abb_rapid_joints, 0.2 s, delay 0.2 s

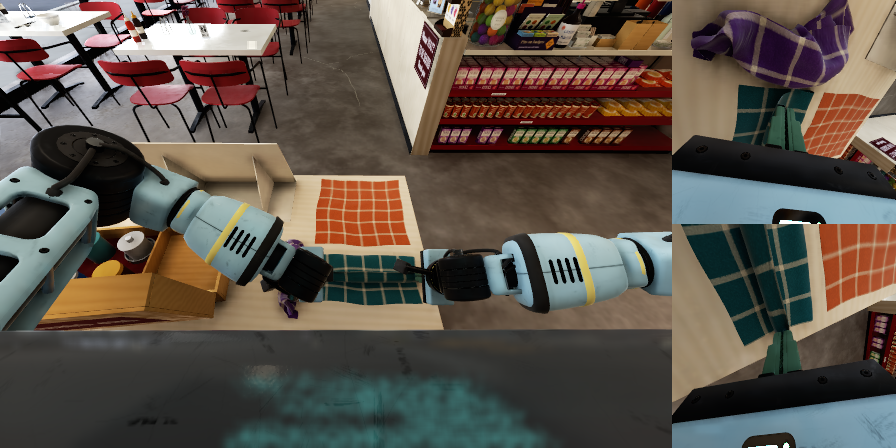R joints 87 50 -115 127 30 -68 7, 387 -212 61, 45 0 -89, 89 -1 45, 1. L joints 99 13 -126 114 -137 69 30, 394 49 63, 46 -1 -89, 89 0 46, 2. Torso joints 503. Base. Head 0 52. Camera 108 0 622, 62 0 -78, 0 -100 0
T_ROB_R: MoveAbsJ [87.1,49.7,-115.3,126.5,30.3,-68.1,6.7], vmax, fine, tool0;
T_ROB_R: g_MoveTo 1.5;
T_ROB_L: MoveAbsJ [99.1,13.2,-125.8,114.3,-137.1,69.2,29.8], vmax, fine, tool0;
T_ROB_L: g_MoveTo 1.5;
Set_torso [503.1];
Set_base [0.0,0.0,0.0];
Set_head [-0.1,51.5];

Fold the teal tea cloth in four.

T_ROB_R: MoveAbsJ [82.5,50.0,-116.8,127.7,21.4,-69.5,10.9], vmax, fine, tool0;
T_ROB_R: g_MoveTo 0.0;
T_ROB_L: MoveAbsJ [96.0,11.2,-128.1,115.1,-142.8,72.5,34.8], vmax, fine, tool0;
T_ROB_L: g_MoveTo 0.0;
Set_base [-0.1,0.0,0.0];
Set_head [-0.3,51.5];
